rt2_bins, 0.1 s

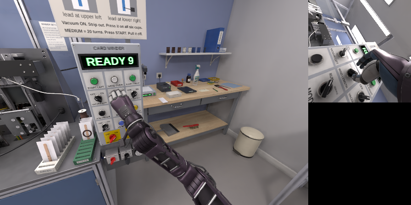R 565 -33 317, 100 1 0, -1 51 86, 26, tips 13 20 104, 18 59 105, 3 59 105, -11 59 103, -24 60 92. Base. Head -20 26. Camera 138 -33 496, 85 -31 -44, -34 -94 0

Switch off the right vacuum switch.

0 126 128 128 128 128 128 173 128 128 128 128 128 128 128 128 128 128 128 128 128 128 128 128 128 128 128 128
